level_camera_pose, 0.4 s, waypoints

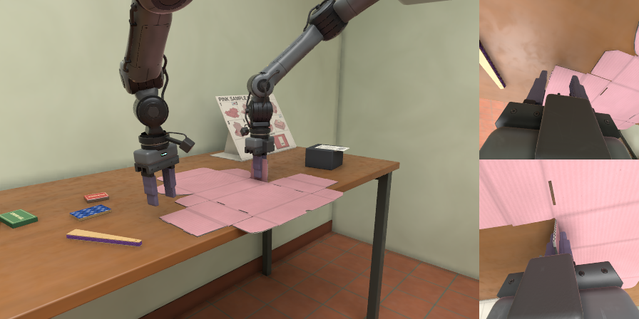R 65 299 1126, 0 100 0, -71 0 -70, 6. L -188 268 802, 5 100 7, 56 -9 82, 47. Base. Camera 326, 0 22 98, 100 0 0
R516575532500600500429500430006 L453567451505600507556491582047 B500500500

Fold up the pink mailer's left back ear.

R508575526500600500434500425000 B500500462
